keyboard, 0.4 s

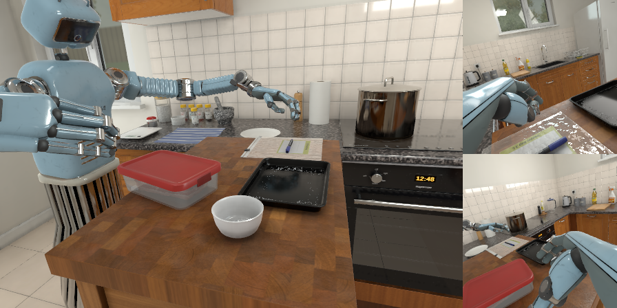R -275 110 439, -19 65 74, 97 0 25, 108, tips 16 23 126, 25 155 127, 7 155 127, -11 156 122, -28 156 103. L 150 224 1006, -10 87 -47, -83 18 52, 22, tips 24 -116 100, 25 -155 127, 5 -154 128, -12 -156 122, -28 -156 103. Camera 339, -2 33 94, 100 6 0

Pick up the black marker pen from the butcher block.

L> d30 f38 w28 i5 q13 l5
